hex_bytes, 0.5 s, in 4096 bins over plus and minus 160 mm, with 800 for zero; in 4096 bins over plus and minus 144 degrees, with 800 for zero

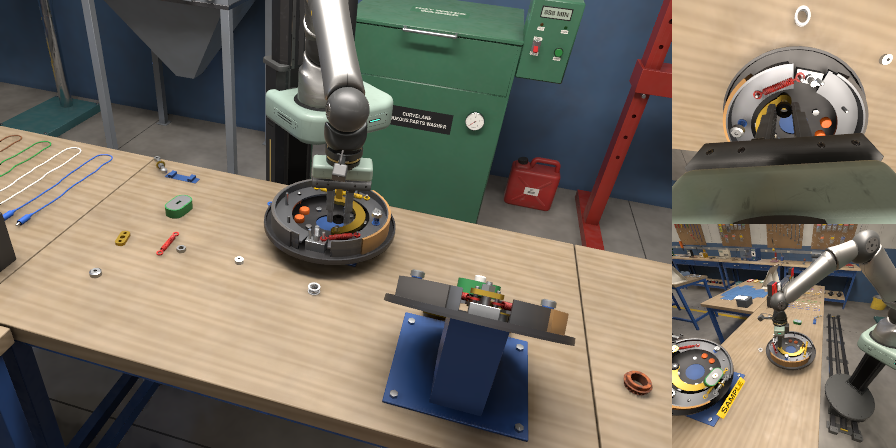R 47 608 929, 0 100 0, -100 0 1, 22. Base. Camera 1507, 4 56 83, 100 -7 0

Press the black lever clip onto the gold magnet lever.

8027FE84E800800800FDC800800800
